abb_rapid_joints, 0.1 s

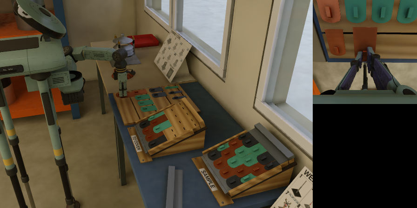R joints -91 102 70 133 68 96 -42, 528 121 67, 0 0 -100, -5 -100 0, 11. Torso joints 575. Base. Camera 169 -1491 942, 29 81 -50, 94 -34 0
MoveAbsJ [-91.0,101.7,70.3,133.2,68.2,95.7,-42.2], vmax, fine, tool0;
g_MoveTo 11.3;
Set_torso [574.6];
Set_base [0.0,0.0,0.0];

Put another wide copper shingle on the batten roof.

MoveAbsJ [-85.1,105.0,68.0,134.7,65.1,93.4,-50.4], vmax, fine, tool0;
g_MoveTo 0.4;
